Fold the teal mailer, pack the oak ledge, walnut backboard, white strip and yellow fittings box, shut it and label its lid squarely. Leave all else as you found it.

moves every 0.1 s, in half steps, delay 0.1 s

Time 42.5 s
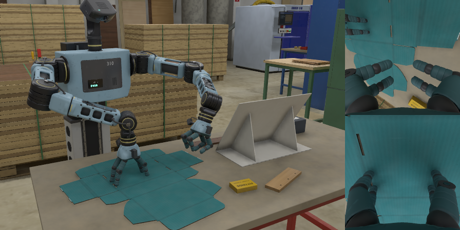C516 R457644531500600500581500559112t519434631i519566631m481566631r481434631e386563524 L519625551467591474573542554034t519525610i519475610m481475609r481525610e524559639

L498468499
Rm500496502
hold
hold
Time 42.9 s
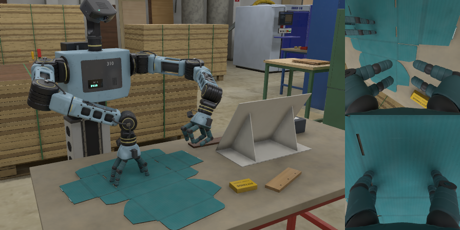C516 R457644531500600500581500559112t519434631i519566631m481566631r481434631e386563524 L519620551466591474573542554034t519525610i519475610m481475609r481525610e525557639

hold
L493502501499506497500
L483502508499512493500
L466504515499522488500
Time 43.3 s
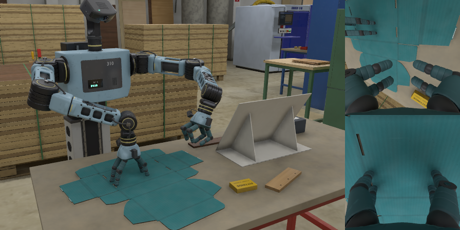C516 R457644531500600500581500559112t519434631i519566631m481566631r481434631e386563524 L518620551466591475574542553034t519525610i519475610m481475609r481525610e525557639

L455504521499530484500
L443504527498538481500
L437504530497542479500
L435506531498544477500
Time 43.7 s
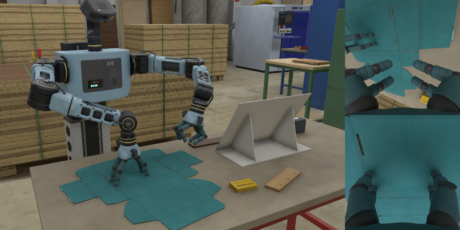C516 R457644531500600500581500559112t519434631i519566631m481566631r481434631e386563524 L510620556472594479587534537034t519525610i519475610m481475609r481525610e526556642

L434506533498544477500e503484508
L434506533498544477500e502482505
Rm500496502r500509502 L432506532497544479500
L432506532499544479500
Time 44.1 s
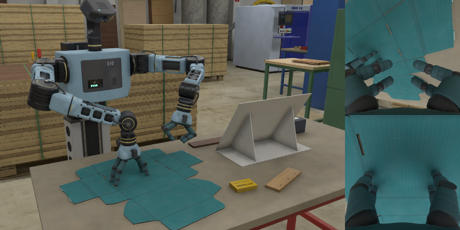C516 R457644531500600500581500559112t519434631i519566631m481566631r481434631e386563524 L501621561479596483596524517034t519525610i519475610m481475609r481525610e526554643

Ri500493503 L432506532499546478500
Rr500509503 L432506532499546478500
L432506532498546477500
Rm500495502 L434506533498544477500
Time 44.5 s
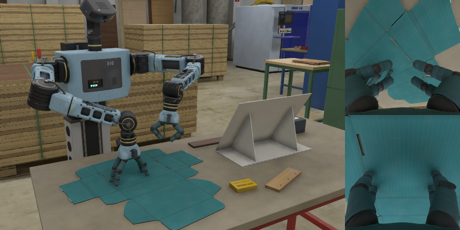C516 R457644531500600500581500559112t519434631i519566631m481566631r481434631e386563524 L490622566488598486599511492034t519525610i519475610m481475609r481525610e526552643

L434506533497544479500e491486476
L434506533497544479500
L433506535498544477500
Rr500508504 L433504535498544477500
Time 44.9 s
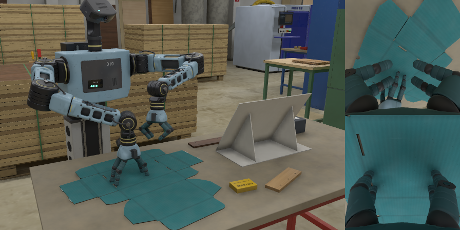C516 R457644531500600500581500559112t519434631i519566631m481566631r481434631e386563524 L478623572498599485593497465034t519525610i519475610m481475609r481525610e525550638

L434504533498544477500
Rt500507503 L432506532498544477500
L434508533499544478500
L433508535499544478500
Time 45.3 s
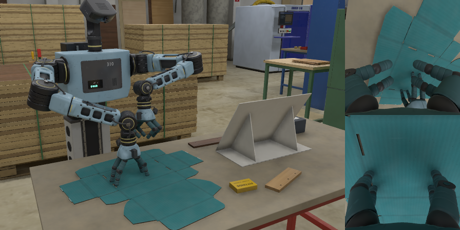C516 R457644531500600500581500559112t519434631i519566631m481566631r481434631e386563524 L467624578508598483581484443034t519525610i519475610m481475609r481525610e522549631

Rr500509503 L434510533497544479500
L436528532497542479500
L445552527498538481500
L463586518500528487500
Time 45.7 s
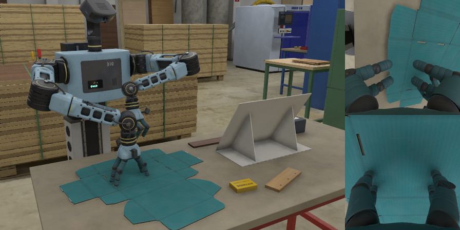C516 R457644531500600500581500559112t519434631i519566631m481566631r481434632e386563524 L457627583515597479563474427034t519525610i519475610m481475609r481525610e516549621

Rr500508502 L481610507
Rt500507502 L496610498
L507590490
L514544484495500497500
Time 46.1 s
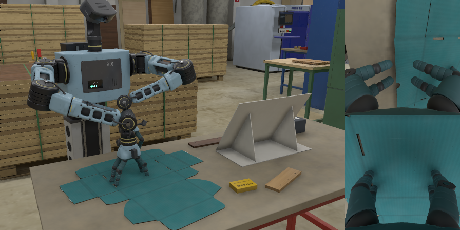C516 R457644531500600500581500559112t519434631i519566631m481566631r481434631e386563524 L455644584517596478557472422034t519525610i519475610m481475609r481525610e512559616

Ri500493502 L517500477491500496500
L523456469483500490500e502468501
Rm500495501 L529432461478500485500e501450498
L541430446478500485500e503448504
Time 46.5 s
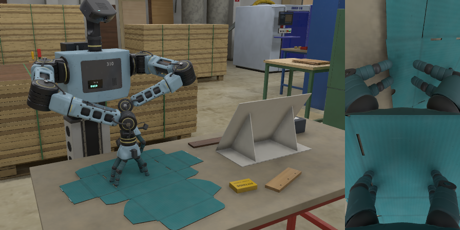C516 R457644531500600500581500559112t519434631i519566631m481566631r481434631e386563524 L458642580520594473556466424034t519525610i519475610m481475609r481525610e512558616

Ri500494502 L551444429485500489500
L562468414499500497500
Rr500508503 L568492406508500506500
L565512413515500511500
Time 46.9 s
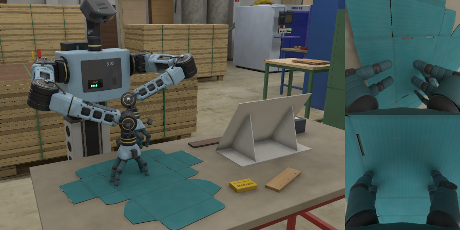C516 R457644531500600500581500559112t519434631i519566631m481566630r481434631e386563524 L466633569525591467554459426034t519525610i519475610m481475609r481525610e513550617

Rm500495502 L557526425515500511500
L541528444511500510500
L526526464
Ri500493503m500495503 L514516480503500504500
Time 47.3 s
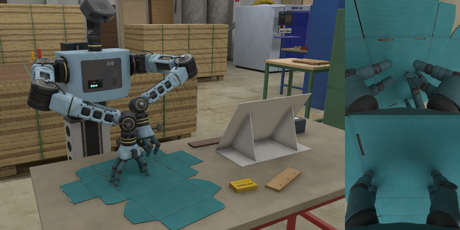C516 R457644531500600500581500559112t519434631i519566631m481566630r481434631e386563524 L474637558519595474556468424034t519525610i519475610m481475609r481525610e514551618

hold
hold
hold
hold
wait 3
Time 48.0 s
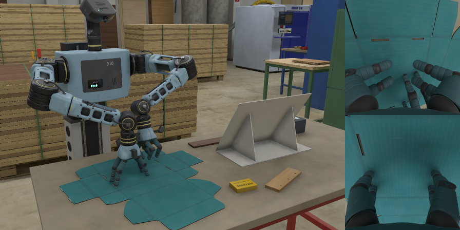C516 R457644531500600500581500559112t519434631i519566631m481566631r481434631e386563524 L476638556519595475556469423034t519525610i519475610m481475609r481525610e514552618

hold
Rt500507503 L499500502
L493492510498500499500
Rr500508504 L483482523495500496500
Ri500494503 L470474541490500493500
Rm500495501 L459470554487500490500
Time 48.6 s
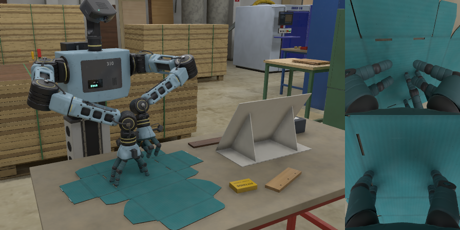C516 R457644531500600500581500559112t519434631i519566631m481566632r481434632e386563524 L473636559520594472555466424034t519525610i519475610m481475609r481525610e514551619

Rr500508503 L457476559486500491500
L461482555488498492500
Ri500494502 L473484543495492502500
Rt500507502r500508502 L489482532501486512500
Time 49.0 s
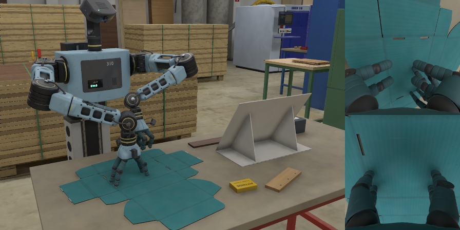C516 R457644531500600500580500559112t519434631i519566632m481566631r481434632e386563524 L467632568524591466555458427034t519525610i519475610m481475609r481525610e515550619

L504478520509478524500
L516476514512472530500
Ri500493502 L523476508514470535500
L531478505514468535500
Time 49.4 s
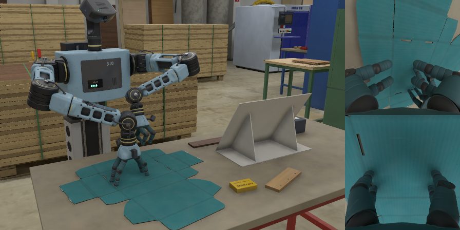C516 R457644531500600500580500559112t519434631i519566631m481566631r481434631e386563524 L468628571515595474569471434034t519525610i519475610m481475609r481525610e519549626

L542484500509464533500
L552492493503460530500e528504562
L561496489500458529500e526504563
Rm500495502 L566500487498458528500
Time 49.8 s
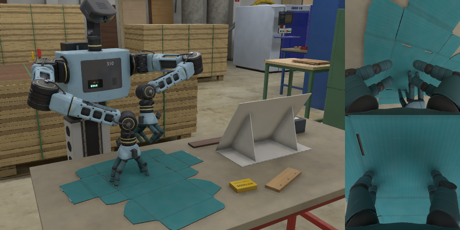C516 R457644531500600500581500559112t519434631i519566631m481566631r481434631e386563524 L475626571503598479585487450034t519525610i519475610m481475609r481525610e524549635

L569500486499456526500
L569500486497456525500
L569500486497456525500
Rm500495503 L564502486497458525500
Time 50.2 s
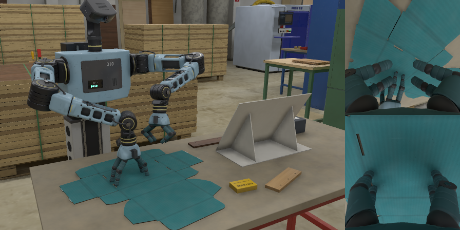C516 R457644531500600500581500559112t519434631i519566631m481566631r481434631e386563524 L486626569494597477596500472034t519525610i519475610m481475609r481525610e526551645

L547502489499470517500
hold
Rm500495502
hold
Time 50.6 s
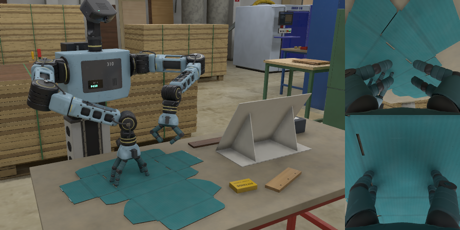C516 R457644531500600500581500559112t519434631i519566631m481566632r481434631e385563524 L492626568489596475599507485034t519525610i519475610m481475609r481525610e527552648

hold
L519506491500486509500
L539510483503472517500
L555518473505462522500
L560522466509458524500
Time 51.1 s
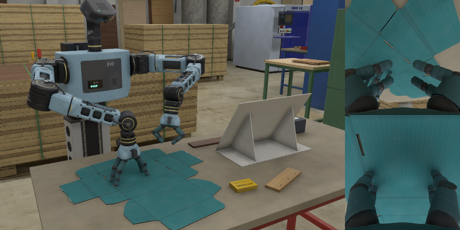C516 R457644531500600500581500559112t519434631i519566631m481566631r481434631e386563524 L495627567487596475599512493034t519525610i519475610m481475609r481525610e527554649

L558526461511458525500e495514478
L558528461511458525500
L556528460511458525500
Rm500495501 L558528461511458525500
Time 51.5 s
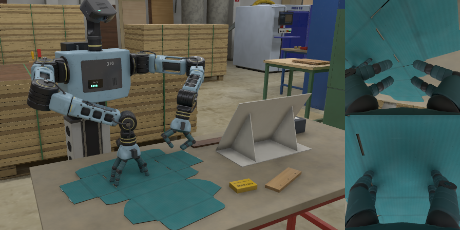C516 R457644531500600500581500559112t519434631i519566631m481566631r481434631e386562524 L504631561479595477595526517034t519525610i519475610m481475609r481525610e526557645

Ri500494503 L558528461511456525500
Rt500507503 L558528461511458525500
L553526463509460524500
L546524468508464521500
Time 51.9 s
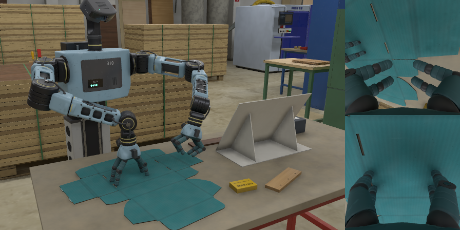C516 R457644531500600500581500559112t519434631i519566631m481566631r481434631e386562524 L513635555471593477584537540034t519525610i519475610m481475609r481525610e524562639

L535520477505472513500
L524512482503482508500
L513508491503490504500
Rm500496502
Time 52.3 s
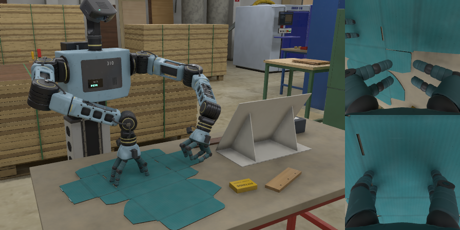C516 R457644531500600500580500559112t519434631i519566631m481566631r481434631e386562524 L519638551466591475574542553034t519525610i519475610m481475609r481525610e522565635

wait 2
Ri500493502
hold
Rt500507502 L501494498
L501482498
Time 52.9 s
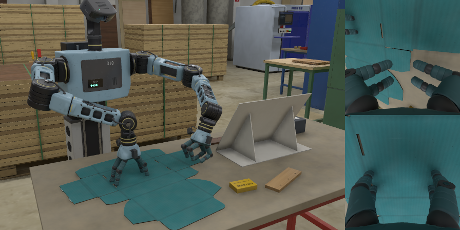C516 R457644531500600500581500559112t519434631i519566631m481566631r481434631e386562524 L519638551466591475573542554034t519525610i519475610m481475609r481525610e522565635

L501462498
L499438497e509466509
L499424497e509460513
L499420497e508460511
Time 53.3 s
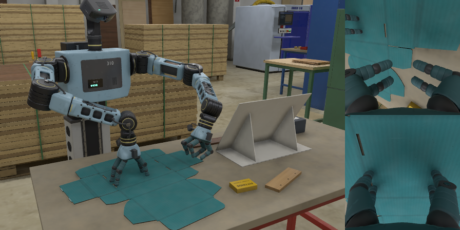C516 R457644531500600500581500559112t519434631i519566631m481566631r481434631e386562524 L519633551467591475573542554034t519525610i519475610m481475609r481525610e523562636

Ri500494502 L500432500e507466510
L500450500e504478506
L500470500
hold
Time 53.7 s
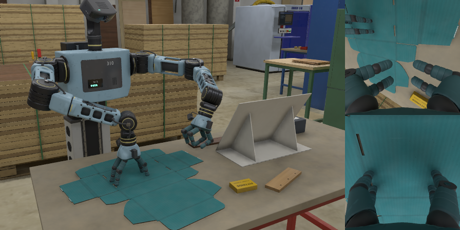C516 R457644531500600500581500559112t519434631i519566631m481566631r481434631e386562524 L519621551467591475573542554034t519525610i519475610m481475609r481525610e525556638

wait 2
L499500497
Rm500495502
Rr500509503
Rt500508503
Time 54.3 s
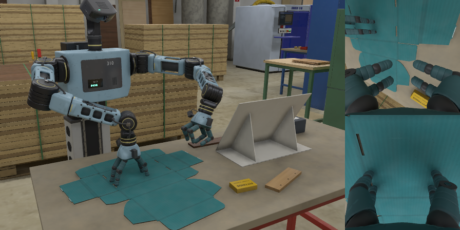C516 R457644531500600500581500559112t519434631i519566631m481566631r481434631e386562524 L519620551466591475573542554034t519525610i519475610m481475609r481525610e525556638

L496502500501502498500
L488502503500508496500
Ri500494503 L476504509499516493500
L459506516497526488500
L446506521497534483500
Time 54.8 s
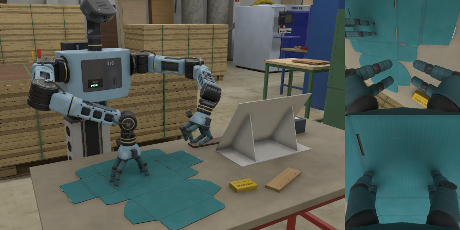C516 R457644531500600500581500559112t519434631i519566631m481566631r481434631e386562524 L517620552468592476577540550034t519525610i519475610m481475609r481525610e525555639

L435506525499538479500
L432506528499542479500
L429508529499544479500e503482504
Ri500493502 L429508529497544479500
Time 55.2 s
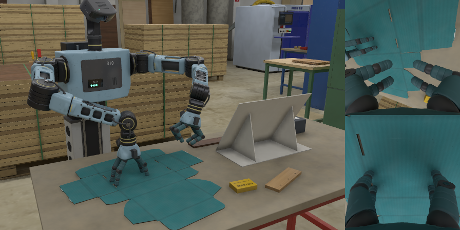C516 R457644531500600500581500559112t519434631i519566631m481566631r481434631e386562524 L507621556474595481589531532034t519525610i519475610m481475609r481525610e526554641

Rt500507503 L429508529498544477500
L429508529498544477500
L429508529497544479500
Rm500495503r500508504 L428508531497544479500
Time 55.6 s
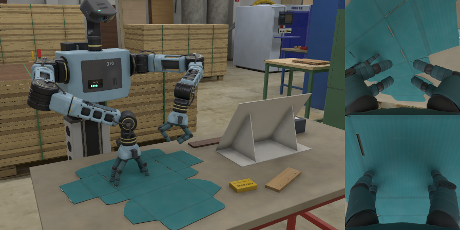C516 R457644531500600500581500559112t519434631i519566631m481566631r481434631e386563524 L496622561482597484598519509034t519525610i519475610m481475609r481525610e525551641

L428508531499544479500
L428508531499544478500
Rm500495502 L427510528499544478500e488484468
L429508529497542479500
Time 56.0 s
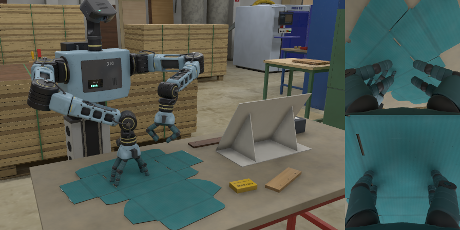C516 R457644531500600500581500559112t519434631i519566631m481566632r481434632e386563524 L486623565489598486599509487034t519525610i519475610m481475609r481525610e525550639

Rm500495501r500508502 L429508529497544479500
L428508531497544479500
L429508529497544479500
Rt500508502 L428508531498544477500
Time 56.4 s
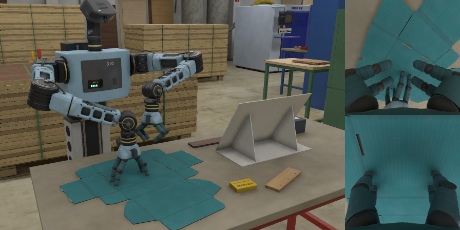C516 R457644531500600499581500559112t519434631i519566631m481566631r481434631e386563524 L473625571500599485592495461034t519525610i519475610m481475609r481525610e522547632

L428508531498544477500
Ri500494503 L428508531497544479500
L428510531497542479500
L431516530499542479500
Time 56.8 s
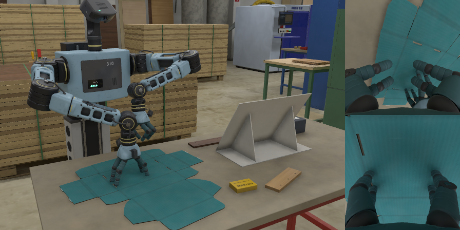C516 R457644531500600500580500559112t519434631i519566631m481566631r481434631e386563524 L462626576509598482578482440034t519525610i519475610m481475609r481525610e517546623

L431526530499542479500e448502432
L442546524500536482500e446516435
Rr500508502 L459576516499526488500e455536446
Rt500507503i500493502 L480594506499514493500e465548462
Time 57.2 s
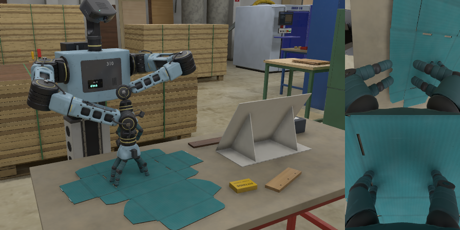C516 R457644531500600500580500559112t519434631i519567631m481566631r481434631e386563524 L452629580515597479563475426034t519525610i519475610m481475609r481525610e511547614

L494600499
Rt500506503 L503584495
L511554485
L516528481
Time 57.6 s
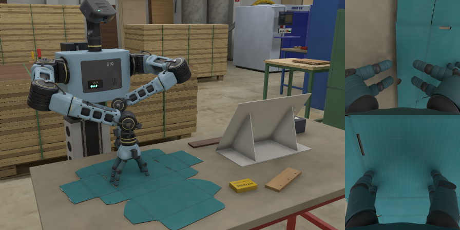C516 R457644531500600500581500559112t519434631i519566631m481566631r481434631e386563524 L450645580517596478557472423034t519525610i519475610m481475609r481525610e505556609

L516512479
Rt500507502r500508503 L513504482
L510502487
Rr500507503
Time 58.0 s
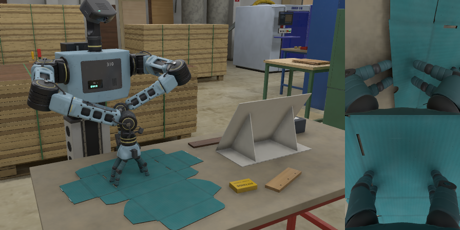C516 R457644531500600500581500559112t518434631i519566631m481566631r481434631e386563524 L452647578516596478557473423034t519525610i519475609m481475609r481525610e506556609

hold
Rm500494502
R497528501t501507502
hold
Rr500507503 L507496490
L510486489
L510478487
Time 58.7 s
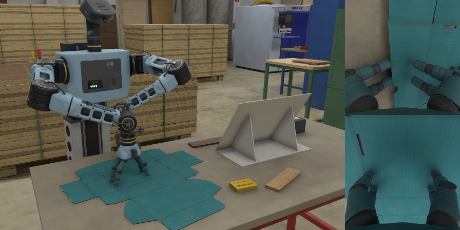C516 R457644531500600500580500559112t519434631i519566631m481566631r481434631e386563524 L452647578516596478557472423035t519525610i519474610m481474610r481525610e506556610

Ri500493503 L511474485500500500500i500502499m500502499
L512474484i500502498m500502498
Rt500506503 L513474482i500503498m500503498
L514474480
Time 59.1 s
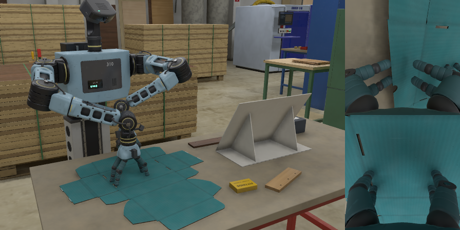C516 R457644531501600499581500559112t519434631i519566631m481566631r481434631e386563524 L452643577516596478557473423035t519525610i519474611m481474611r481525610e507553611

L514474480i500503498m500503498
L509476486
L502480496i500503498m500503498
L491500515i500503498m500503498
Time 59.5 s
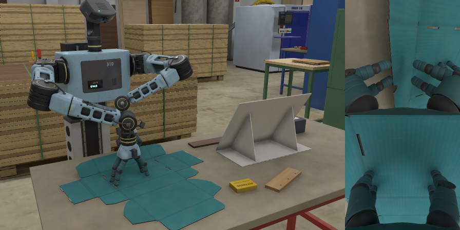C516 R457644531500600500581500559112t519434631i519566631m481566631r481434631e386563524 L453639576516596478557472423035t519525610i519474610m481474610r481525610e508551611

Rm500495503 L482524534i500503498
L493544543i500499500m500499500
L511552538
Rm500494502 L522546528i500498501m500498501
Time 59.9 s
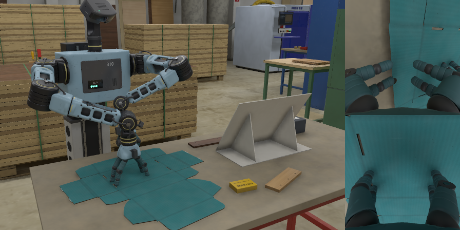C516 R457644531500600500581500559112t519434631i519566631m481566632r481434631e386563524 L452642580517596478557472423033t519525610i519476608m481476608r481525610e508554611

Ri500493502 L525534518i500499501m500499501
L515520509
hold
Rt500507502
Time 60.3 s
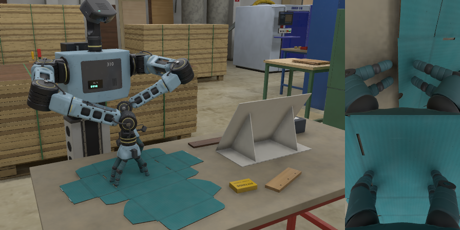C516 R457644531500600500581500559112t519434631i519566631m481566631r481434631e386563524 L455647583516596478557472423034t519525610i519475609m481475609r481525610e510556613

hold
Rr500508502
Rm500494502
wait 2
Rm500494502 L503500499
Ri500493503
Rr500507503
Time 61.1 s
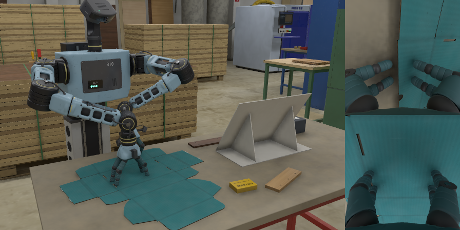C516 R457644531500600500581500559112t519434631i519566631m481566631r481434631e386563524 L455647584516596478557472423034t519525610i519475609m481475609r481525610e510556613

hold
L501502498
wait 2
L506502492
Rt499506502 L513504486
L517504483
